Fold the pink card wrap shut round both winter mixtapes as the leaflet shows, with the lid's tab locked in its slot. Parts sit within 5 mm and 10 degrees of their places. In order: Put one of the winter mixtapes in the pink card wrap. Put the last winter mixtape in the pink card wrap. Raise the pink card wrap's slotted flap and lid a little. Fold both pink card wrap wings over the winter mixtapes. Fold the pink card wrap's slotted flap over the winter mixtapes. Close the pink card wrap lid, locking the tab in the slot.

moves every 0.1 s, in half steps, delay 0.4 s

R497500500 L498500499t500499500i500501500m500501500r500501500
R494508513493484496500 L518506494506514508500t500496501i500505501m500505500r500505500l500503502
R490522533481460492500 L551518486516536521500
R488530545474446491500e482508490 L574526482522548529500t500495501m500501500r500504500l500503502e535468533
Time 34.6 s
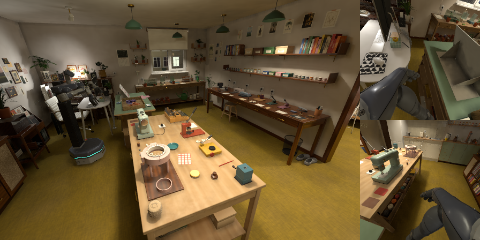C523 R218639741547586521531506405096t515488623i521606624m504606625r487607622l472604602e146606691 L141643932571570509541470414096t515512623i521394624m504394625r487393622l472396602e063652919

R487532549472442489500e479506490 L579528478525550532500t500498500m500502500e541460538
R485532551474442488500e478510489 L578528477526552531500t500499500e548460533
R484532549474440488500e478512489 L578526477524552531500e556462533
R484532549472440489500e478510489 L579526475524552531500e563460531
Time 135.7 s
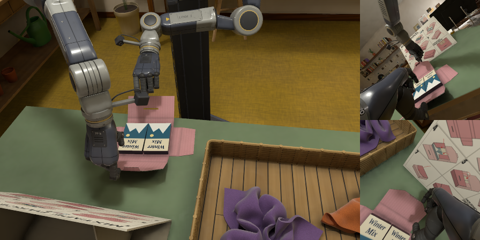C544 R447643369504591542492542409035t515512611i515581612m506543574r490540566l478540559e408555434 L456645426496590457508543590035t515488611i515418613m506456574r490460566l479461560e539614479

R500544476488500502500i500501500 L506542529512500500500e505506505
R499554480486500502500i500502500 L506550527516500498500
R500554488486500502500 L503550519516500498500t500501500
R500540500490500500500 L501538508510500500500
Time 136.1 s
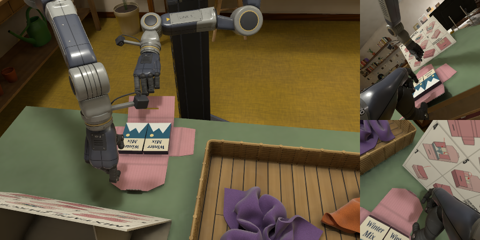C544 R446646366504592539492540409035t515512611i515579612m506543574r490540566l478540559e409558433 L456647429497591459508541591035t515487611i515418613m506456574r490460566l479461560e539614480

R501524508e504510499 L500522498
R502510516 L500510490
R505500521 L499502482
R503496521 L501498482
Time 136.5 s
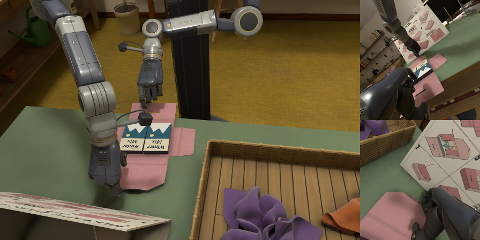C544 R446658363503595531492532405035t515512611i515581612m506543574r490540566l478540559e412565433 L457658433497595469508531595035t515487612i515418613m506456574r490460566l479461560e539615482

R503496519 L500496486
R502494514502502500500 L499494494
R504488513504500501500 L500488498496500501500
R504472513504500499500 L503474496
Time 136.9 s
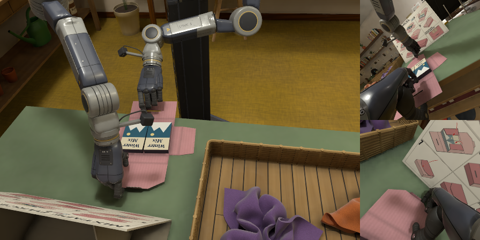C544 R446659366503595531492531405036t515512611i515582612m506543574r490540566l478540559e410563434 L456659429497595469509531595036t515488612i515418613m506456574r490460566l479461560e539615480

R502456512 L503466494496500499500
R502452516504500501500 L500462490496500499500
R503454519e490468502 L500462486496500501500
R503456523504500499500e490466502 L500462484496500501500
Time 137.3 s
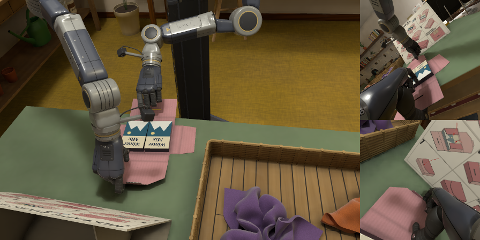C544 R447656369503594533491533406036t515512611i515582612m506543574r490540566l478540559e408561435 L456657427497595468508532594036t515488612i515418613m506456574r490460566l479461560e539615480

R504460527506500499500e487470508 L501464482496500501500t500499499
R506462529i499500500 L499468480494500499500
R505464533504500501500 L497472477494500499500
R503468535506500499500 L498474475496500501500
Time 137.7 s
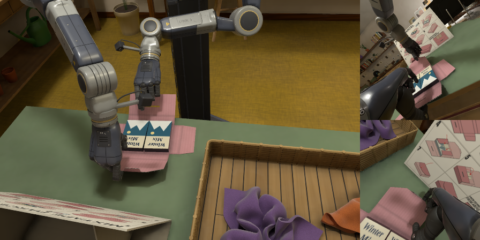C544 R447646372504594535491535407036t515512611i515582612m506543574r490540566l478540559e404554436 L456649424497594465508535593036t515488612i515418613m506456574r490460566l479461560e539613478

R503474533506500499500 L500478476496500501500
R505486521 L500486486
R503494509
hold
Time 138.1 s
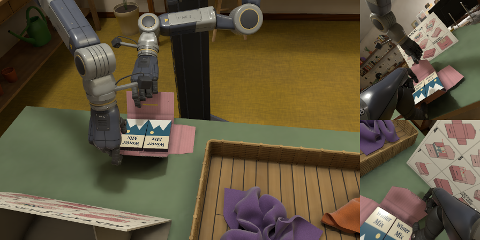C544 R447639379504592538491539408036t515512611i515582613m506543574r490540566l478540559e401548439 L455642418497592462508539592036t515488611i515418613m506456574r490460566l479461560e538611475

hold
R498518484496502501500i501499500 L506514525502502500500t499500500
R493540465494504501500 L509532548504504499500
R492548462496502501500 L509540550506502499500
R489544466494500501500e521534485 L507538546506500501500e508514513
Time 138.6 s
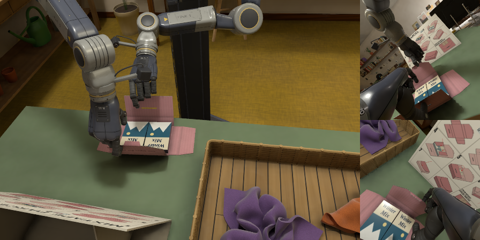C544 R448637382504592540492540409036t515512611i515582613m506543574r490540566l478540559e399547440 L455641416497592460508540591036t515488611i515418613m506456574r490460566l479461560e537610474

R481532467494500501500e516526490 L510524544506500501500
R473516468492500501500e507518497 L514504539506500499500t501500500
R465494480488500500500 L530482527512500498500
R455478501482498501500 L545468509516498498500
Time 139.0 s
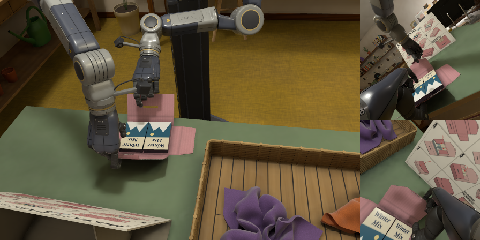C544 R446646374504593537490537408036t515512611i516582613m506543574r490540566l478540559e404555437 L456648425496593464510536593036t515488611i515418613m506456574r490460566l479461560e540614479

R458478522478482497500 L550472487520482503500
R470486540477464492500 L549484471521464507500
R481498548477452488500e436510573 L542496462523452510500
R487506549478446487500e446530575 L539506457523446512500
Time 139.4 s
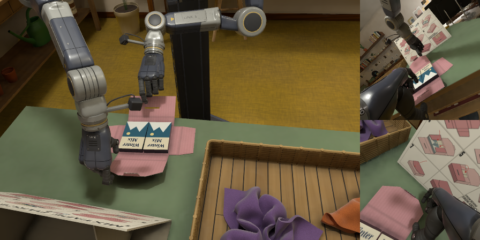C544 R439648368504595530490530405036t515512611i516582613m506543574r490540566l478540559e400555439 L461647432497596471510529595036t515488611i515418613m506456574r490460566l479461560e545617482

R489506545480446487500 L537508457521446511500
R489506543481450489500 L534506461519450511500
R490504541481450489500e484602591 L534506463519450511500
R489504543479446489500e504624594 L536508461521448511500
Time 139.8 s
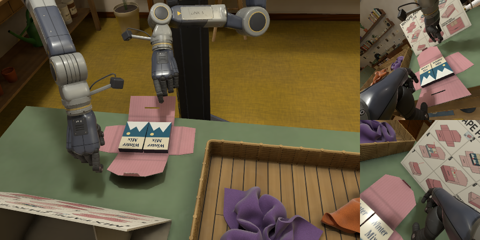C544 R432646376504599514520513403036t515512611i516582613m506543574r490540566l478540559e386557455 L471645425496599486480513597036t515488611i515418613m506456574r490460566l479461560e542614479

R487506545478444487500 L539508459520448513500
R487508547478442487500 L541508458520444513500
R487510545477444488500 L539510457521444511500
R490516539479448489500 L534516463521450511500
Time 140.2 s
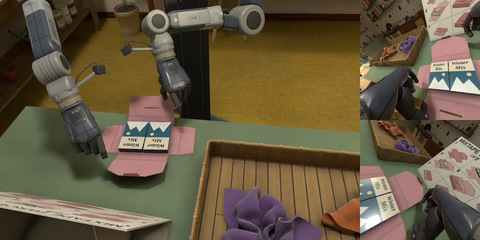C544 R430648384510600501556496417036t515512611i516582613m506543574r490540566l478540559e382577475 L478647416490600499443495582036t515488611i515418613m506456574r490460566l479461560e536610474

R492528529485460492500 L526528474515462508500
R497542518494480497500e517516484 L516542488
R501544508500494500500e513510484 L506542499500496500500
R501530504 L502530502
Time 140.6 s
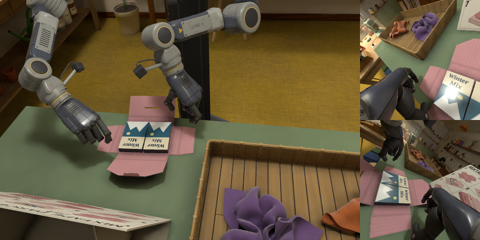C544 R427650393521597490583477449036t515512611i516581613m506543574r490540566l478540559e387590483 L486650407479597509416477550036t515488611i515418613m506456574r490460566l479461560e532604467

R501516504 L502516502
R502508502 L502508502
L502504502
R502502502
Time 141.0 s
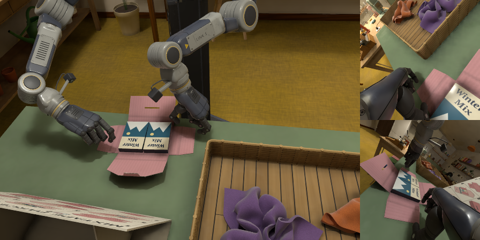C544 R426658396526596489588472462036t515512611i516581613m506543574r490540566l478540559e390594481 L488658404475596511411473537036t515488611i515418613m506456574r490460566l479461560e531604467

hold
Rt500499501
hold
R504502501 L499500504i499500501
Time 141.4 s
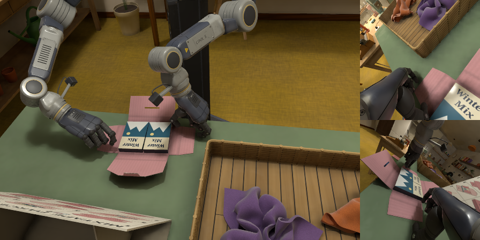C544 R426660396526596489588472462035t515512611i516581613m506543574r490540566l478540559e390594481 L489660404475596511411473538036t515488611i515418612m506456574r490460566l479461560e531604467

R510500500 L493500505
R514500500 L489500504
R516502500 L490500502
R514500502t500499501 L491500503
R510498502 L495498503
R504494503 L500494502i500500501
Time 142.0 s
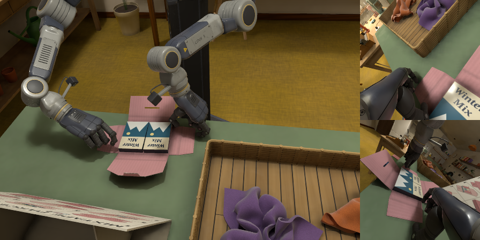C544 R427660396525596489588473462036t515512611i516581613m506543574r490540566l478540559e390594481 L487660405475596510411473538036t515488611i515418613m506456574r490460566l479461560e530603467

R504492503t501500501 L500492502
R500492502t501501500 L504492503
R491494503 L512494502500500502500
R489500504 L516500500i501501499
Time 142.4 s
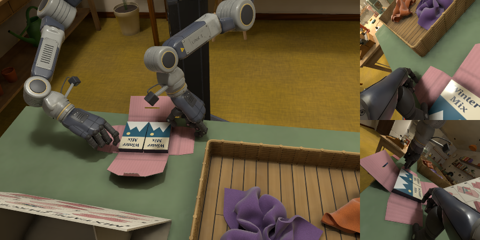C544 R429659396525596490588473462037t514511612i516581613m506543574r490540566l478540559e390594481 L486660405475596511411473538036t515488611i514417613m506456574r490460566l479461560e529603467

R493506505t500501499 L510506502
R500508502 L502508502
R508504501 L495506503
R512502502 L493502503
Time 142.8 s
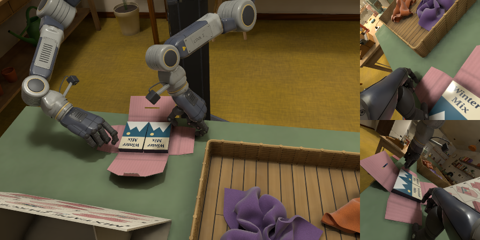C544 R427659396526596489588472462036t515511612i516581613m506543574r490540566l478540559e390594481 L488659405475596511412472538036t516488611i515418613m506456574r490460566l479461560e530603467

R512500502 L491500503
R512500500t500499501 L493500503
Li499500501
hold
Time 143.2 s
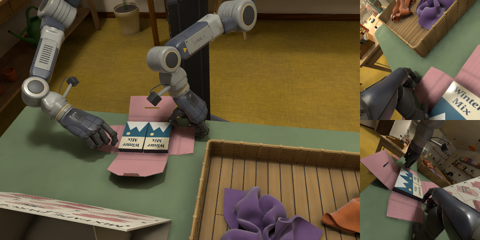C544 R428660396525596489588472462035t515512611i516581613m506543574r490540566l478540559e391595481 L487660405475596511412473538036t516488611i515419612m506456574r490460566l479461560e530603467

hold
hold
R504498503 L499498504
R504494503 L499494504i500501500
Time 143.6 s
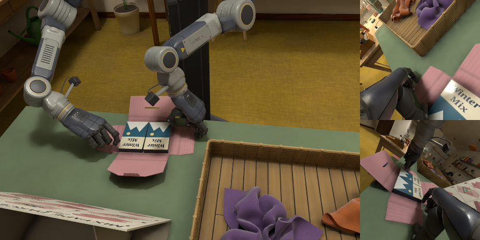C544 R429660396525596490588473462037t515511612i516581613m506543574r490540566l478540559e391595481 L486660405475596510411473538036t515488611i515418613m506456574r490460566l479461560e529603467

R504486503t500501500e494490499 L499486504
R506476503 L497476504i501502500
R510468502t501502500 L493468503
R514464500 L490464502i501503500
R520464499 L481464503
R526464500t501502499 L475466506496500501500i501504499
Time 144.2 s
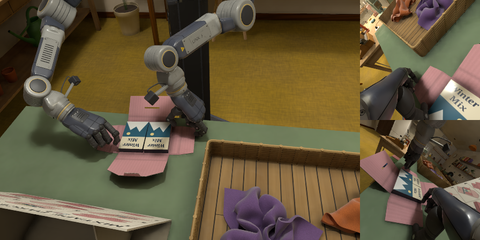C544 R429658395525596490588473462037t514511612i516581613m506543574r490540566l478540559e390593481 L486658405475596511411473538036t516488611i514417613m506456574r490460566l479461560e529602467

R535468499t501503499e493488495 L469470507490500500500
R541474498e493490491 L464474509488502502500i501504499
R543482498e500496490 L462482510486502502500
R543488498t501501500e504500488 L462490510484500502500
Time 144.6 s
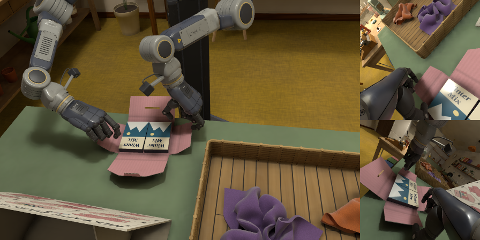C544 R432650395525596489588473462037t515511612i516581613m506543574r490540566l478540559e388591482 L483650405475596510411473538037t516488611i515416613m506456574r490460566l479461560e527600466

R541496498e506502489 L462498510481500503500
R539502498 L466504511481500503500
R537508497 L468510509484500502500i500500501
R533512499 L471514508486500502500i499499501
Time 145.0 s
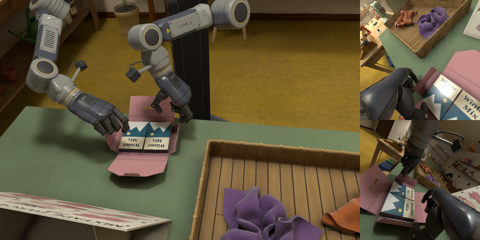C544 R440645394525596490588473462035t515513611i516581613m506543574r490540566l478540559e387589480 L474646406474597501412476541035t516488611i516420612m506456574r490460566l479461560e523600467

R526516500t500499500 L477518507488500502500
R522518499498500500500 L483520507491500503500
R514518502495500491500 L491518505502504512500i500499500
R505516505493500483500 L500516502513506522500i500499500e529514498
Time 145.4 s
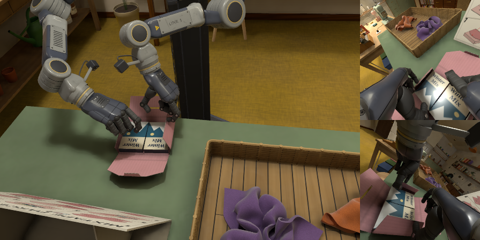C544 R449646393526596490588473462035t516513611i516581613m506543574r490540566l478540559e389591477 L466647407473595488412480544035t515488611i516420612m506456574r490460566l479461560e520601470

R499510504491500480500 L508510501516508529500
R495506503491500480500t500499501 L510502502514510530500
R491504503494500487500 L506500501507506519500i500498500
R491502505t499498501 L498500502
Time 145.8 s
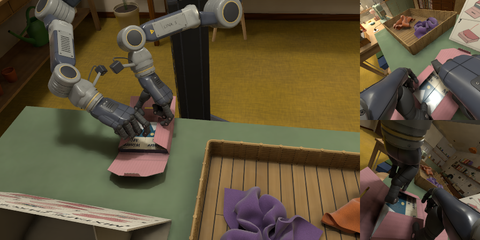C544 R452650393530595488587468463035t516513611i516581613m506543574r490540566l478540559e393596479 L462651408466593487414475546035t516488611i515419613m506456574r490460566l479461560e522603471

R490500502 L493500503
R490500502e494492497 L493500503
L500500502
Rt499498500
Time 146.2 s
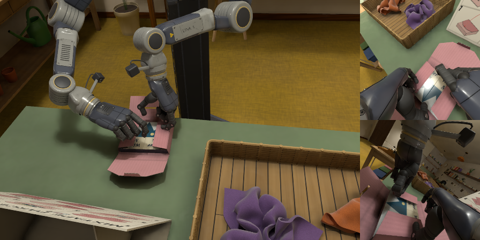C544 R452651393541590483582456465034t516513612i516581613m506543574r490540566l478540559e396601482 L463652408451587496422458547035t516488611i515419613m506456574r490460566l479461560e528606472

hold
hold
Rt500498500
hold
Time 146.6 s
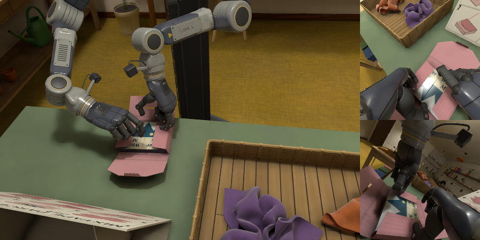C544 R450652393540590483583456464035t515512612i516581613m506543574r490540566l478540559e395600482 L462652408451587496422458547036t516488611i515418612m506456574r490460566l479461560e527606472

R502500502502500502500t500496504i499504506 Li500499501
R508500499508498515500t501490511i500511513
R515500496514494530500t501488512i500509511
R519502497517490533500t496492508
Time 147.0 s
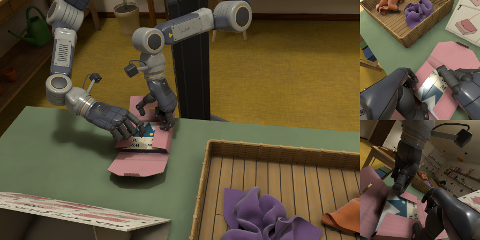C544 R450652393540590483583456465036t515511612i516581613m506543574r490540566l478540559e395600482 L462652408451587496422458547036t516488611i515418612m506456574r490460566l479461560e527606472

R519508495518488527500t498493503i500502501
R519508493517486523500t502495500 L502500498i499500500
R521506493515486522500t501497499e508458432
R521504495511488522500t503497499
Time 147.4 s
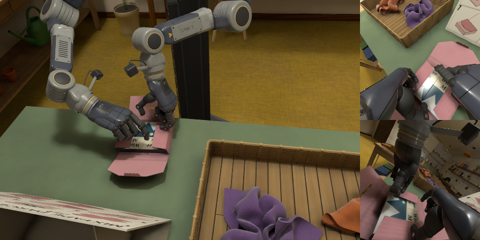C544 R451650393527596491589472464046t515507623i515592625m506543574r490540566l478540559e391591473 L462652409451587496422458547036t516488611i515418613m506456574r490460566l479461560e527606472

R518500499509488520500t502497499 Li500499500
R514500502506492511500t501498499
hold
Rt499501500
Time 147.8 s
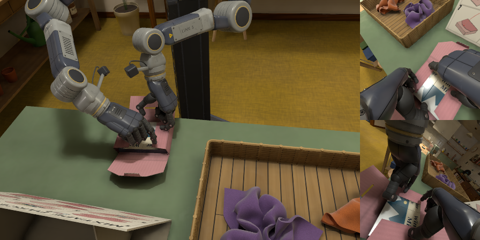C544 R455652392509600505596493471053t516501624i515594625m506543574r490540566l478540559e392582459 L462652408451587496422458547036t516488611i515419613m506456574r490460566l479461560e527606472

Rt499502500
R502500502t499503500
Rt499503500
hold
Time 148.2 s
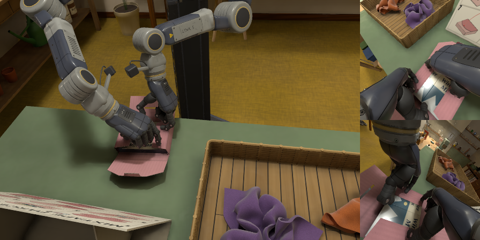C544 R457653392501600509597501476056t517498623i515594625m506543574r490540566l478540559e394581455 L462652408451587496422458547036t516488611i515418613m506456574r490460566l479461560e527606472

Rt499503501
Rt500502501
R497498504496502497500t499504499i500494497
R489494504492508487500t499507493i500488487
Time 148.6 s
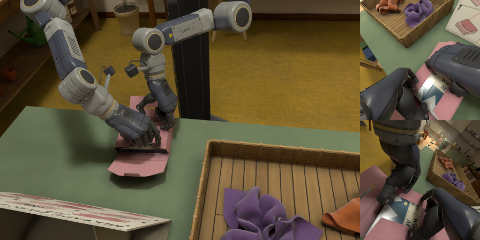C544 R457653392502600509597501476053t517501623i515594625m506543574r490540566l478540559e394581455 L462652408451587496422458547036t516488611i515418613m506456574r490460566l479461560e527606472

R483492507487512478500i500491491 Li501500500
R480496509486514476500t499503494i500496492
R480500509485514478500t499504495i500499500
R482502509486514476500t500510498i501491498m500500498r500500498l501500499
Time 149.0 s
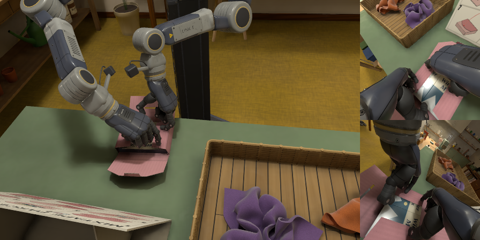C544 R456652392504600507597498474047t516504623i515590624m506543574r490540566l478540559e393583459 L462652408451587496422458547036t516488611i515418613m506456574r490460566l479461560e527606472

R486502510485512478500t501516497i502485496m500500497r500500497l501500497
R487500508487508480500t501512499i501488496m500500497r500500497e510530542 L502500502
R487498506489504482500t501505499i501496498m500500497r500500497l501500497
R489498504492502485500t500487498i499512502m500500503r500500502l500500502 Li499500499
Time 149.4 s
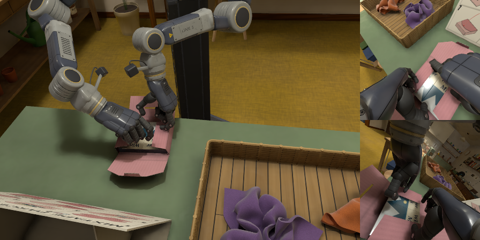C544 R452652393522597495591478465036t515511615i515582615m506543574r490540566l478540559e391592474 L462652408451587496422458547036t516488611i516418613m506456574r490460566l479461560e527606472

R495500503494500487500t499483498r500500502l500500502
R504500503t498484497r500500503 L504500503
R508500501t499490498r500500502l500500502 L508500501
R510498502 L510498502i500499501
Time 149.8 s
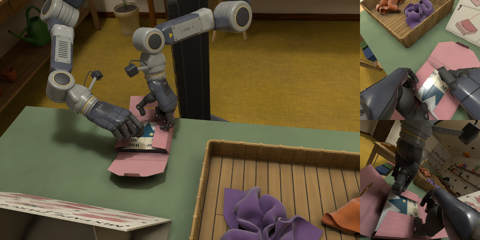C544 R449652394536592484584460464017t516524613i517569611m506543570r490540562l479540556e394598482 L462652408451587496422458547036t516488611i516418613m506456574r490460566l479461560e527606472

R508498501t500498499
Rt500500499 L504500503
Rt501502500
Rt501503501 Li500498501
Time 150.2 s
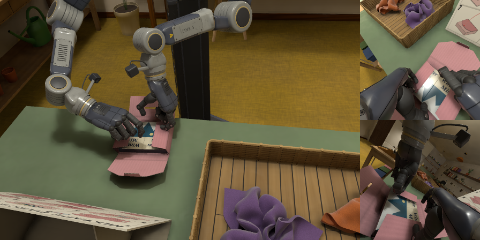C544 R450652393540590483583456465040t514507610i516581613m506543574r490540566l479539559e395600482 L463652408451587496422458547035t515488611i515419612m506456574r490460566l479461560e528606472

Rt501503501
Rt500503501
Rt500503501
Li499498500
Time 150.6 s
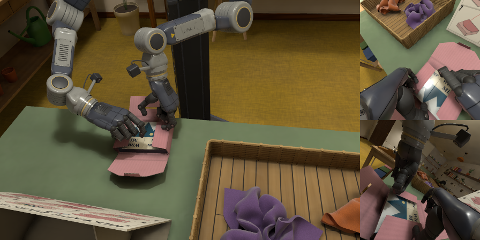C544 R450652393540590483583456465040t514507610i516581613m506543574r490540566l479539560e395600482 L463652408451587496422458547035t515488611i515419612m506456574r490460566l479461560e528607472

Rt500500501
Li499497500
hold
hold
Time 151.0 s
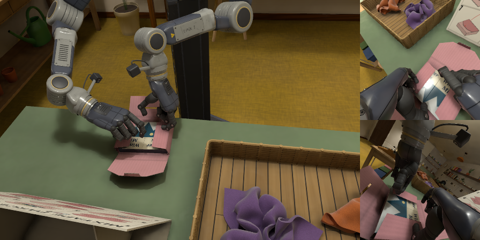C544 R450652393540590483583456464036t515511611i516581613m506543574r490540566l479539560e395600482 L463652408451587496422458547035t515488611i515419613m506456574r490460566l479461560e528607472

Li500498500
hold
hold
R504500503 L495498503
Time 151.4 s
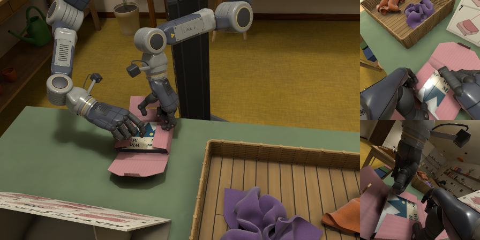C544 R450652393540590483583456464036t515511612i516581613m506543574r490540566l479539560e395600482 L463652408451587496422458547036t516488611i515418613m506456574r490460566l479461560e528607472

R506500503 L491498503502500502500
R506500503 L488496502501500504500
R506500503 L490496502503502507500
R508500501 L495496503506504515500
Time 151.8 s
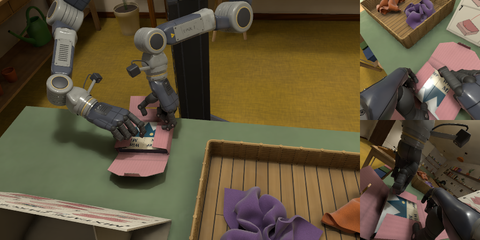C544 R450652393540590483583456464036t515511612i516581613m506543574r490540566l479539560e395600482 L463652408451587496422458547036t516488611i515417613m506456574r490460566l479461560e528606472

R508498501 L504496501509506522500i500501500
R508498501 L508498501506504515500
L508500501
R506500503 L508500501i500500501
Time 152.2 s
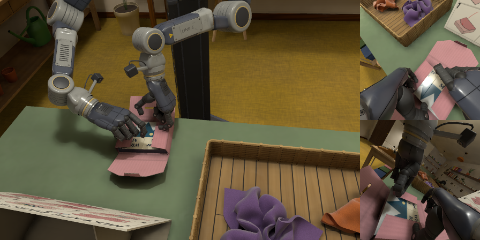C544 R451652393540590483583456464036t515511612i516581613m506543574r490540566l479539560e395600482 L460651409446584499426452547037t516488611i515416613m506456574r490460566l479461560e528606472

L508500501
R504500503 L508500503
Rt501500500 L508500503i500499500
hold
